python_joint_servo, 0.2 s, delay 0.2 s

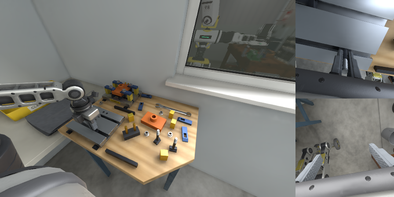R joints 117 101 -94 125 -81 111 -150, 269 -419 206, 0 0 -100, -7 -100 0, 110. L joints 73 101 -88 129 83 -77 30, 270 402 58, -1 1 -100, 1 -100 -1, 11. Torso joints 430. Base. Camera 118 37 456, 71 34 -61, 43 -90 0
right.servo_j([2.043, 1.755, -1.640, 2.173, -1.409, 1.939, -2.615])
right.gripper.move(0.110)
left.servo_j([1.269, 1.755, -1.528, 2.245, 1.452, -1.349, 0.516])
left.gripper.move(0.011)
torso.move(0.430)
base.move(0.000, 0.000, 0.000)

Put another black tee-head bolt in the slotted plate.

right.servo_j([2.043, 1.756, -1.641, 2.173, -1.410, 1.938, -2.616])
left.servo_j([1.264, 1.728, -1.519, 2.282, 1.445, -1.359, 0.578])
left.gripper.move(0.000)
